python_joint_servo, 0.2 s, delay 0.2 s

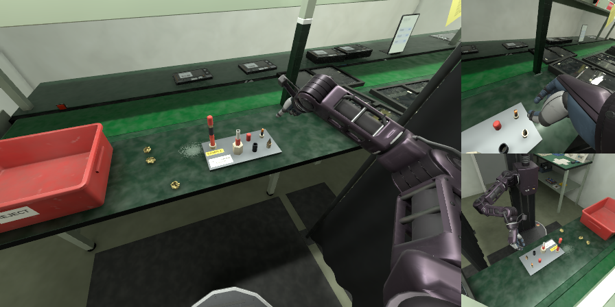R joints 69 54 -59 97 46 -73 95, 614 -266 923, 36 39 -85, 70 -71 -3, 8, tips 13 25 104, 14 54 105, 5 37 62, -8 34 55, -18 33 50. Torso joints 549. Camera 123 -22 1274, 68 -10 -72, -15 -99 -1
arm.servo_j([1.210, 0.949, -1.027, 1.692, 0.800, -1.279, 1.656])
arm.gripper.move(0.008)
arm.move_thumb(0.013, 0.025, 0.104)
arm.move_index(0.014, 0.054, 0.105)
arm.move_middle(0.005, 0.037, 0.062)
arm.move_ring(-0.008, 0.034, 0.055)
arm.move_little(-0.018, 0.033, 0.050)
torso.move(0.549)

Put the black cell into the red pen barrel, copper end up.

arm.servo_j([1.235, 0.765, -1.170, 1.412, 0.700, -1.255, 1.589])
arm.gripper.move(0.012)
arm.move_thumb(0.012, 0.022, 0.105)
arm.move_index(0.013, 0.057, 0.106)
arm.move_ring(-0.008, 0.034, 0.056)
arm.move_little(-0.018, 0.033, 0.051)
